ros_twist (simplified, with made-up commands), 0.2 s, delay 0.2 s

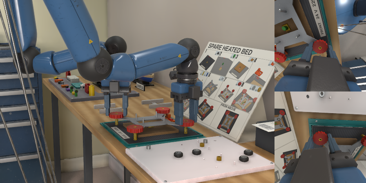R 540 -142 42, 0 0 -100, -98 -22 0, 50. L 366 36 42, 0 0 -100, -88 48 0, 50. Base. Camera -97 -1289 405, 37 91 -20, 93 -38 0

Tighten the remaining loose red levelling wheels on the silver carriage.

right_twist: {linear: {x: 0.000, y: 0.000, z: 0.000}, angular: {x: 0.00, y: 0.00, z: -1.95}}
right_gripper: {position: 0.040}
left_twist: {linear: {x: -0.002, y: -0.001, z: 0.000}, angular: {x: 0.00, y: 0.00, z: -1.95}}
left_gripper: {position: 0.040}
cmd_vel: {linear: {x: 0.000, y: 0.000}, angular: {z: 0.00}}
